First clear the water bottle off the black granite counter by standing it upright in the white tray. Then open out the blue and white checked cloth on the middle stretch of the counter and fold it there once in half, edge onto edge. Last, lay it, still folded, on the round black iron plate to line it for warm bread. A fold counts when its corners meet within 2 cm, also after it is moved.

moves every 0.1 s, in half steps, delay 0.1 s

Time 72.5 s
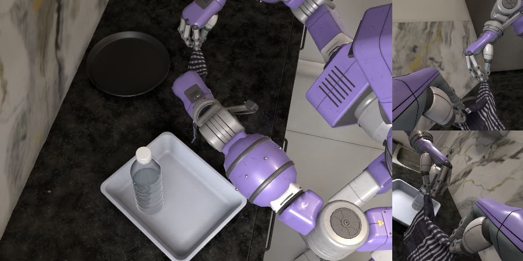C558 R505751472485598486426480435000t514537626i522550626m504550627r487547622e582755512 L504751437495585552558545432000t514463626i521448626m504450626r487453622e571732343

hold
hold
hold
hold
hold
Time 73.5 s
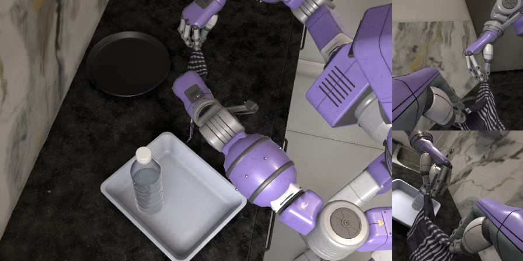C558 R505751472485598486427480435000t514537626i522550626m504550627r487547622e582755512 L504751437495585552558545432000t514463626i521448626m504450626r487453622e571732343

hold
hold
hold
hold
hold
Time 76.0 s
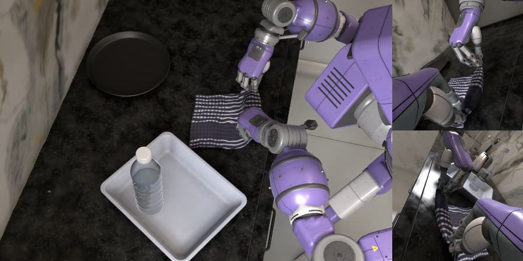C558 R548797471504600499443501418000t515537626i522550626m504549627r487547622e625775501 L548797435503599516560511421000t514463626i520448626m504450626r487453622e574752333

R539552500503492489500 L539552500488500491500e511570514
R528538500500494493500 L528538500491502493500e508546514
R518526499500496496500 L519526500494502494500e507530508
R507512500 L509514499e503516505
hold
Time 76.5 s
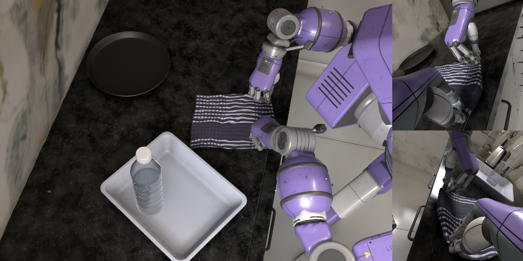C558 R556806471509600500448505415000t515537626i522550626m504549627r487547622e631776497 L555806435509599510560502420000t514463626i520448626m504450626r487453622e576764336

hold
hold
hold
R500500500 Le510534506
Le523568515
L500500500e529576522
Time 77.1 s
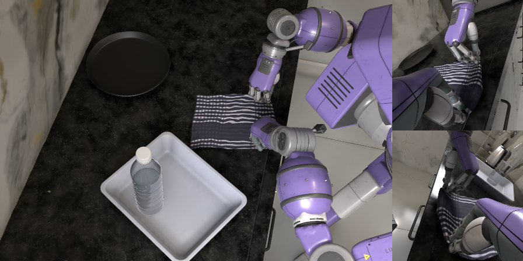C558 R555806471510600500448505415000t515537626i522550626m504549627r487547622e631776497 L555806435509599510560502420000t514463626i520448626m504450626r487453622e578771337

Le532574527
Le534572533
Le537566539
Le540560544
Le539554547
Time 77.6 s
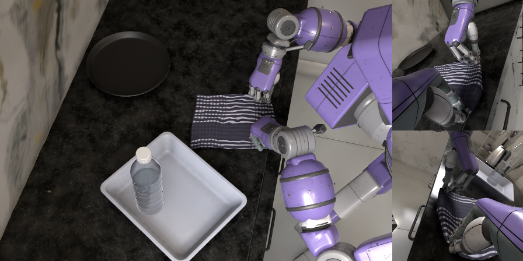C558 R556806471510600500448505415000t515537626i522550626m504549627r487547622e631776497 L555806435510599510560502420000t514463626i520448626m504450626r487453622e588790347

Le539550551
Rt501520494i499492497m500494497 Lt502482494i500512496m501504497r500499500e535538547
R500498500t501509497i499504501m500504499r499509501 Lt501492497i501502499m500496499r499491501
R500498500t500492499i499515501m500517499r499521502 L500498500t500508499i500486500m500484500r499479501e496496498
R500498500t500482498i500521500m501520499r500522501 Lt500517499i499479500m500480500r499476500e487488487
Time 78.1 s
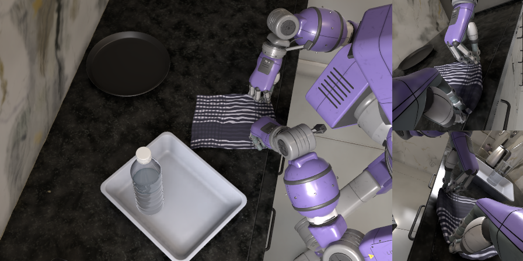C558 R556806471510600500447505415001t515538625i521555627m504555626r486556623e631776497 L555806435509599510560502420003t515463625i522445626m504444626r487444623e594798355

R500494500500502500500t500479499i500521498m501516499r501518499 L500494500500498500500t500520499i499478499m500485499r501484499e486486485
R500484500500506500500t500487499i500513498m500512499r501508498 L498484501502494499500t500512499i499488499m500489499r501490499e482482485
R497474499501512502500i500505500r501505499 L497474499505490497500t500504500i500496499e478476483
R494470501500516504500m500504500 L495470499508488498500e479474480
R489472502500520504500m500501500 L487470498508484498500e480476482
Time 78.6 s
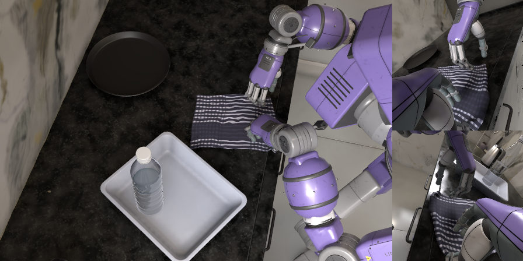C558 R555801471508600499441504420041t515519624i521575626m504575625r488574622e632775497 L554801435510599513565504424041t515481624i521425625m504426625r487425622e589792350

R479476501500528504500 L474476499511476496500e486482488
R463480501501534506500 L457480502513472495500e490486494
R447482501501536509500t500501500 L438484504515470494500e483476494
R438486502501536509500 L425488507516470495500e475464489
R437492503501532506500 L422494506512474497500e472458489
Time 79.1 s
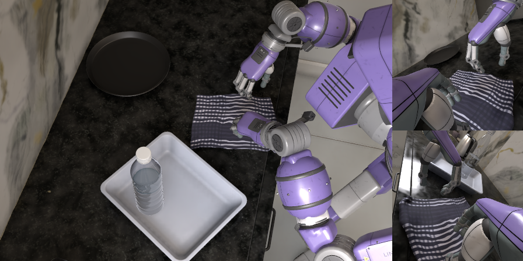C558 R543795472501600498419500442040t515519624i521575626m504575625r488575622e627775499 L540795436509596528583508444040t515481625i521425625m504425625r487425622e584785348

R447496501501524506500 L435498504510480497500e477462493
R472498500 L464498503e488478495
R493500500
hold
hold
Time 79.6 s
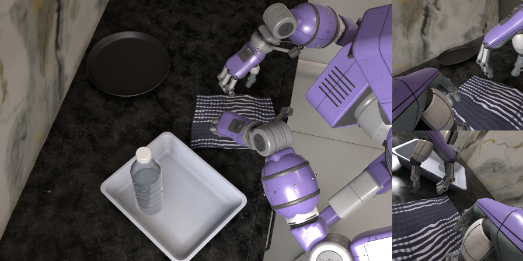C558 R536795472499600499413498451040t515520624i521575626m504575625r488575622e622776502 L532795437508594533587509452040t515481625i521425625m504425625r487425622e581780347

R499506494500504500500t500496500i500504499m500504500r500504500
R496514486500508500500t500490500i500509499m500509500r500510500
R494522482500510500500t500485500i500514500m500514500r500514500 L500500500500498500500
R494526482500510500500t500483500i500516500m500516500r500516500
R494528485501512502500t500487500i500512500m500512500r500512500
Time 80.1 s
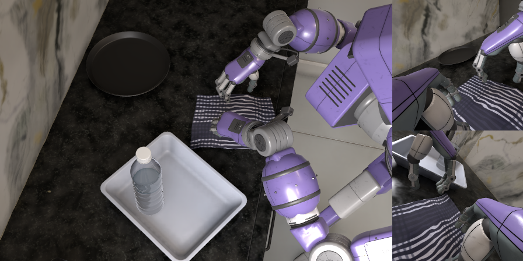C558 R535799469499600499410499456063t515508624i521586625m504586625r488587622e623777501 L532795437508594533588509453040t515481625i521425625m504425625r487425622e581780347

R495526487501512502500m500507500
R498526492500510500500
R498526497498506501500
R499524498500504500500
R502522499
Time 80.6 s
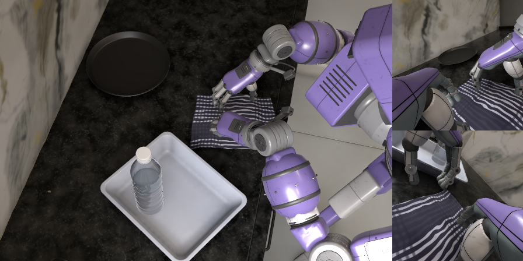C558 R534806467498600499407498464083t515498624i522595625m504596625r488596622e624781498 L532795437508594533588509453040t515481625i521425625m504425625r487425622e581780347

R502518499
R500514500
hold
R500502500
hold
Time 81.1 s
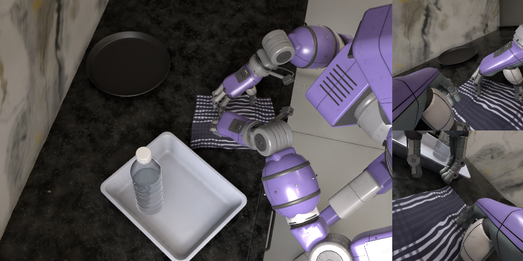C558 R534810466498600500407498464083t515498624i522595625m504596625r488596622e625782496 L532795437508594533588509453040t515481625i521425625m504425625r487425622e581780347

hold
hold
R500502500
hold
R500502500
R500504500
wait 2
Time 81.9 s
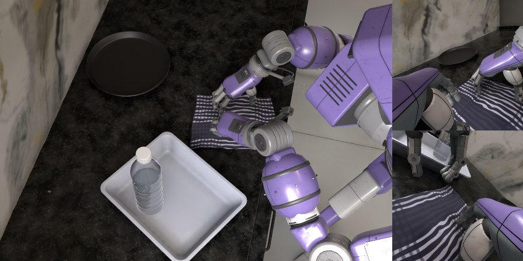C558 R534810466498600500407498464083t515497624i522595625m504596625r488596622e625782496 L532795437508594533588509453040t515481625i521425625m504425625r487425622e581780347

Rt500503500i499497500m500497500r500498500
R497502499t500509500i499491500m500492500r500493500
R495502499t500513500i500487500m500488500r500489500
R495502499t500513500i500488500m500488500r500489500
R494502497t501512500i500488500m500488500r500489500
R492504498t501512500i500489500m500488500r500488500
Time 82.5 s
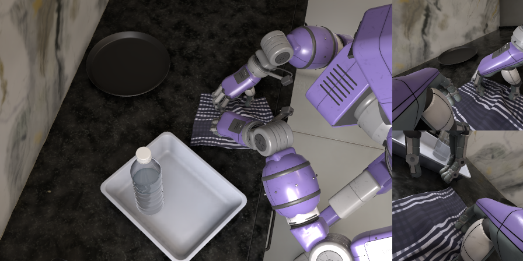C558 R533810466499600500407499464055t515510624i521580625m504581625r488582622e624782497 L532795437508594533588509453040t515481625i521425625m504425625r487425622e581780347

R492504498t500511500i500495500m500493500r500489500
R495502499t500509500i500496500m500495500r500495500
R495502499t500501500m500499500r500494500
R492504498t501505499i500494499m500497499r500494500
R492502498t501510498i500491498m500495499r500494500
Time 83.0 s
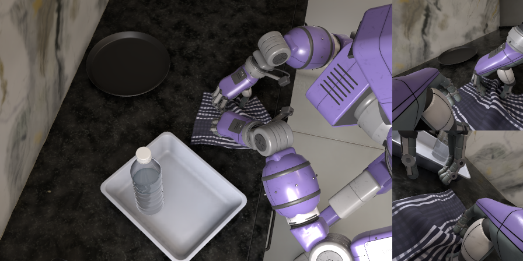C558 R531810465499600500407499464038t515519624i521571625m504573625r488569622e621783498 L532795437508594533588509453040t515481625i521425625m504425625r487425622e581780347

R494502497t501512498
R494502497t501509499i500494500m500496500r500497500
R494502497t500504500m500497500r500496500
R495502499t500500501m500497500r500496500
R495502499t500498501r500495500
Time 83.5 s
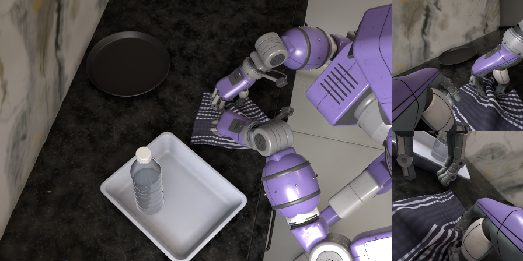C558 R530810465498600499407498464018t516530623i521561624m504566624r488563622e620783498 L532795437508594533588509453040t515481625i521425625m504425625r487425622e581780347

R494504497m500498501
R495504499t499498501r500497500
Rt500498501i500500501
Rr500498500
Rm500499500
R500498500r500498500
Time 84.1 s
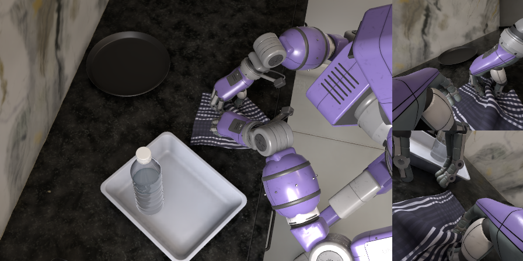C558 R529810464498600500407498464019t516528624i521561625m504563625r488558622e618783498 L532795437508594533588509453040t515481625i521425625m504425625r487425622e581780347

R501484502500496500500i500502500m500501500r499502500
R501470502500490500500t499498500i500505500m500504500r499508500
R503460501501486497500t499497500i500507500m500506500r500512500
R504460502502484496500i500506500
R510472506502480496500
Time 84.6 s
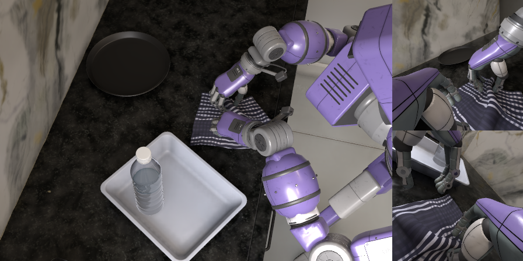C558 R529803465500600500410500457027t515525624i521567625m504567625r487567622e615779502 L532795437508594533588509453040t515481625i521425625m504425625r487425622e581780347

R519484509504476495500
R535492516503472494500
R550496522503470494500
R557498522503474494500
R553500520503480494500
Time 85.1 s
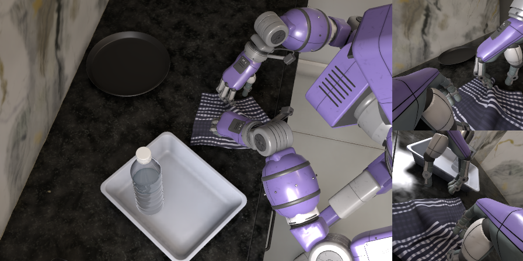C558 R537800468503600503421505438030t515524624i521569625m504569625r488570622e619775503 L531795437508594533588509453040t515481625i521425625m504425625r487425622e581780347

R532500511501488497500
R509500504
hold
hold
R508508505498498501500t500505500i500496500m500496500r500494500
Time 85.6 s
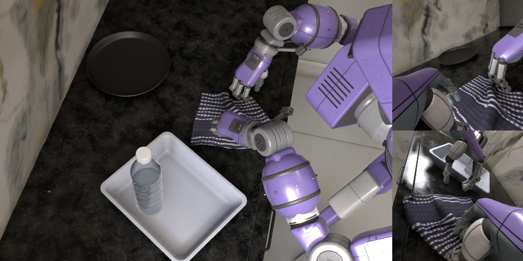C558 R544800471505600505428507431030t515524624i521569625m504569625r488570622e625774501 L532795437508594533588509453040t515481625i521425625m504425625r487425622e581780347

R517518509496498505500
R519522509494498506500t500505500i500496500m500496500r500494499
R514524508494498506500t500504500i500496500m500496500
R508524505494498506500t500501500i500499500m500501500r500498500
R504524502496500505500t501505499i500497500m500499500
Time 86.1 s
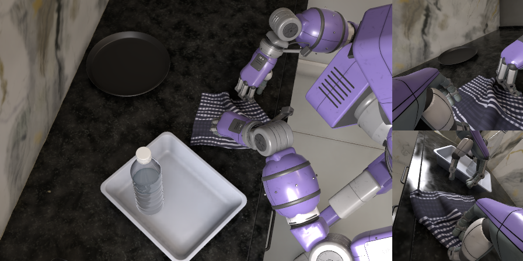C558 R547804473501600501429501429019t515530624i521564625m504564625r488563621e631777496 L532795437508594533588509453040t515481625i521425625m504425625r487425622e581780347

R502524499496500505500t500499500i501500500m500501500
R500522500t500504499i500498499m500498500
R501512502498500501500t500500501i500499500
Rt500501500m499500500r500497500
R500500500t500505499i500496500m500499500r500496500
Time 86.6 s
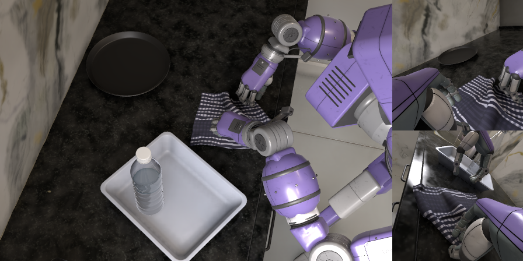C558 R548810473498600497429496429014t515533624i521562625m504563625r488562622e635781492 L532795437508594533588509453040t515481625i521425625m504425625r487425622e581780347

Rt500501500i500501500m500501500r500499500
Rt500505499i500498499m500499500r500498500
Rt500497501i500502501m500499501r500503500
R500502500i500501501m500498501
hold
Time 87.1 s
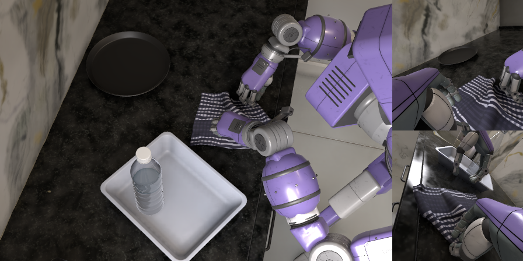C558 R548810473498600497429497429012t515534624i521561625m504562625r488561622e635781492 L532795437508594533588509453040t515481625i521425625m504425625r487425622e581780347

Ri500501500
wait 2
Rt500505500i500496500m500495500r500495500
Rr500494500
Rt500505500i500495500m500495500r500494500
Rt500505500i500495500m500495500r500494500
Rt500505500i500495500m500495500r500494500
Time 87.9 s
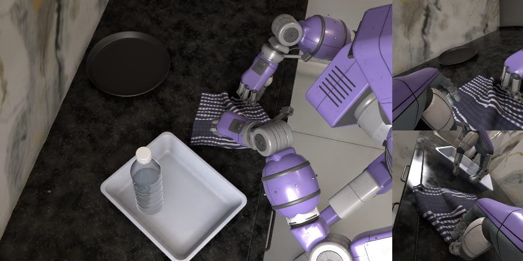C558 R548810473498600497429496429003t515538625i521556625m504555625r488556622e635781492 L532795437508594533588509453040t515481625i521425625m504425625r487425622e581780347

Rt500505500i500495500m500495500r500494499
Rt500506500i500495500m500494500r500494499
Rt499507499i500494498m500494499
Ri500497499m500498499
Rt500509497i500496499m501497498
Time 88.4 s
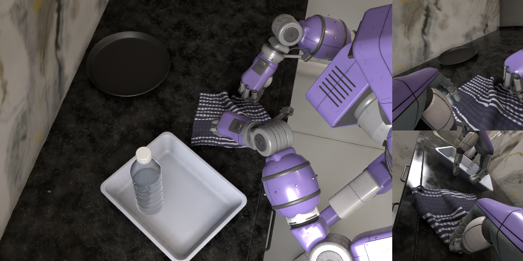C558 R548809473498600497429496429000t516540626i521550625m503550626r488547621e635781492 L532795437508594533588509453040t515481625i521425625m504425625r487425622e581780347

Rt500514495i499494498m501495497
R500502500t501515494i499492497
hold
hold
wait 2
R500492500502500499500t501512496i499494498m500496498r500501501
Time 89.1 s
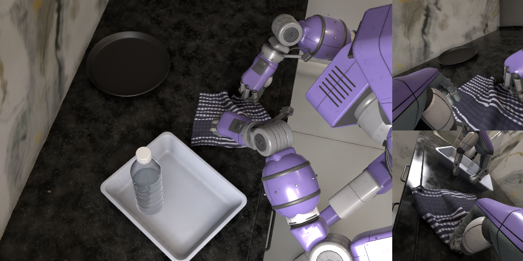C558 R548809473498600497429497429000t515542625i521550626m504551626r488547621e635781492 L532795437508594533588509453040t515481625i521425625m504425625r487425622e581780347

R500484500503500498500t500501498i500503500m500504499r499510502
R500484500504500495500t500486500i500514501m500516501r499517501
R497484499504500495500t500479500i501519501m501520500r499525501
R494484497504500495500i500518499m500516500r501517500
R492484495504500495500m500508499r501509499
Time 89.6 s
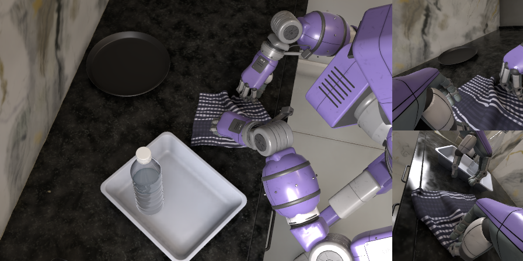C558 R548806473500600500429501429016t515531625i522561627m504564626r487564623e633778495 L532795437508594533588509453040t515481625i521425625m504425625r487425622e581780347

R491488493i499505499
R491492493503500498500
hold
hold
hold
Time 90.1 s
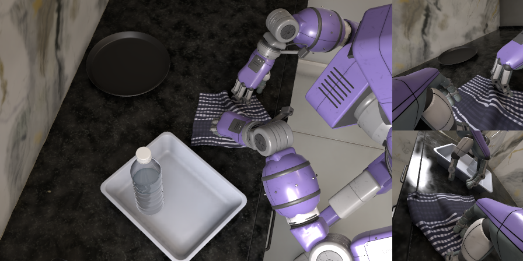C558 R546803471503600504429505429036t515521625i521572626m504572625r487573622e628776499 L532795437508594533588509453040t515481625i521425625m504425625r487425622e581780347

R505506504497508502500t500503500i500498500r500497500
R510512508495514503500t500508499i500496499m500498500
R511516507496514505500t500503500i500497500
R506518503496510505500t500503500i500498500m500499500
R503522501495504503500t500506499i500496500m500498500
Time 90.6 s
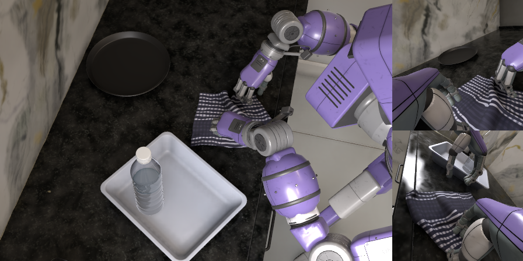C558 R548806473501600500423501436029t515526624i521569625m504571625r488570622e634779493 L532795437508594533588509453040t515481625i521425625m504425625r487425622e581780347

R500524500498502504500t500499500i500499500
R500518500i500501500
R500506500500500500500
hold
hold
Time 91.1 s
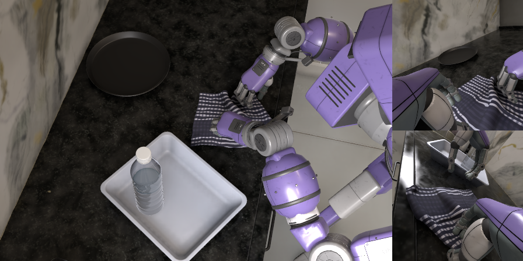C558 R548810473499600499423498437028t515526624i521569625m504569625r488570622e636781491 L532795437508594533588509453040t515481625i521425625m504425625r487425622e581780347

hold
hold
R500502500
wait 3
Rt500505500i500495500m500495500r500494500
hold
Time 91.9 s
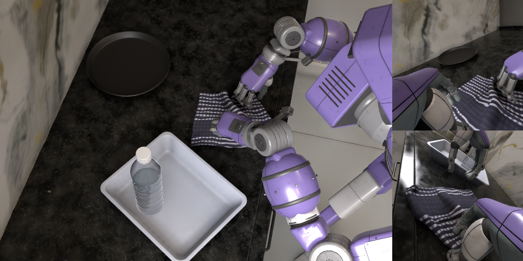C558 R548810473499600498423498437028t515525624i521569625m504569625r488569622e636781491 L532795437508594533588509453040t515481625i521425625m504425625r487425622e581780347

Rt500505500i500495500m500495500r500494500
Rt500504500i500495500m500495500r500494500
R500502500t500504500i500495500m500495500r500494500
R500504500t500504500i500495500m500495500r500494500
Rt500504500i500495500m500495500r500494500
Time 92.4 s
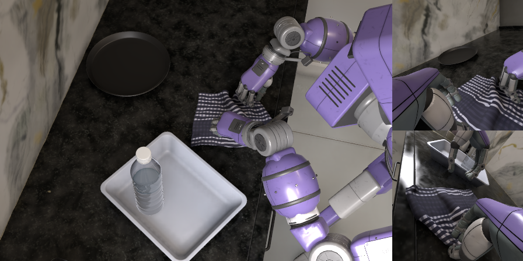C558 R548810472499600498423498437011t515533624i521560625m504559625r487558622e636781491 L532795437508594533588509453040t515481625i521425625m504425625r487425622e581780347

R501504502t500504500i500495500m500495500r500494500
Rt500505500i500495500m500495500r500494500
Rt500505500i500494500m500495500r500494499
R501502502t500505500i500494500m500495500r500494499
Rt500507500i500493499m500494500
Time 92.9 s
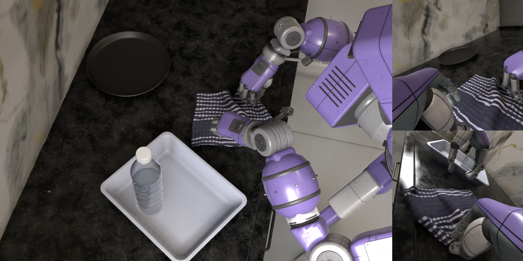C558 R548810473499600498423498437002t515537625i521554626m504554626r487550622e636781491 L532795437508594533588509453040t515481625i521425625m504425625r487425622e581780347

Rt500508499i500493498m500494499r500498500
Rt500509497m500497498
Rt501515495i499492497m501495497
Rt501519494i499489496m501494497
hold
hold
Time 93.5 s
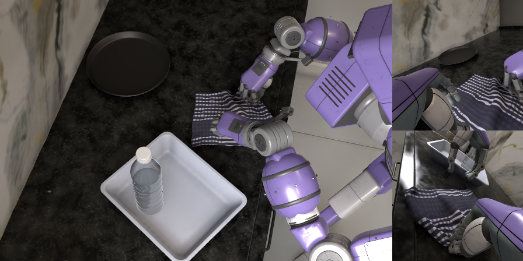C558 R548810473499600499423498437000t515537626i523551626m504551626r487547621e636781491 L532795437508594533588509453040t515481625i521425625m504425625r487425622e581780347

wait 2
R497496499504500495500
R496492498508500490500
R494490497512500486500
R492486495515500482500
R492486495519500477500
